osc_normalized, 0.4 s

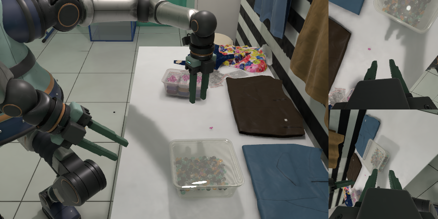R 407 128 194, 36 63 -69, -16 -69 -71, 28. L 343 480 140, 0 0 -100, -23 -97 0, 30. Camera 840 -161 656, -58 58 -57, 71 71 0

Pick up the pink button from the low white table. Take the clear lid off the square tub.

[-0.071, 0.201, -0.150, 0.382, -0.153, -0.148, 0.31, 0.081, 0.231, -0.190, -0.002, 0.000, -0.125, 0.26]
